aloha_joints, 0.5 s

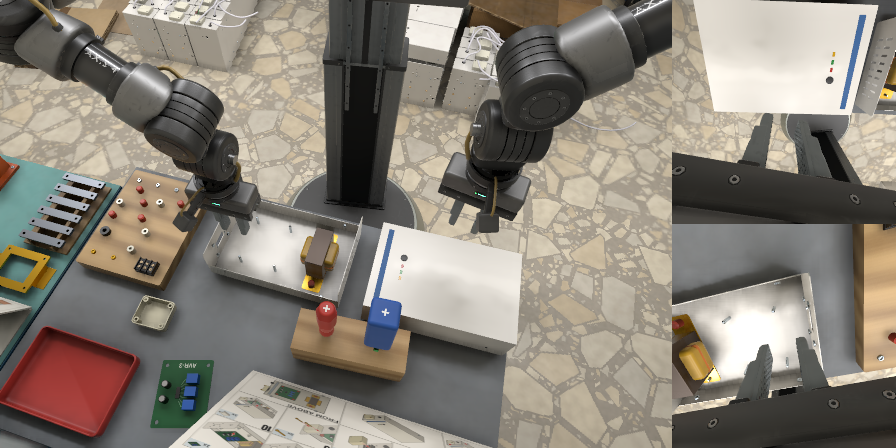R joints 85 26 -115 106 -64 -12 -3, 461 -192 91, 1 1 -100, -15 -99 -1, 28. L joints 107 25 -127 116 -57 1 -22, 460 206 193, 0 0 -100, -32 -95 0, 26. Torso joints 887. Base. Camera 844 47 794, -50 -6 -86, -13 99 0
[1.864, 0.438, -2.222, 2.031, -0.989, 0.023, -0.390, 0.23, 1.487, 0.451, -2.014, 1.844, -1.117, -0.204, -0.057, 0.25, 0.887, 0.000, 0.000, 0.000]

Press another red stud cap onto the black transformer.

[1.863, 0.437, -2.222, 2.032, -0.989, 0.022, -0.389, 0.23, 1.515, 0.763, -2.095, 2.044, -1.071, -0.284, -0.203, 0.25, 0.887, 0.000, 0.000, 0.000]
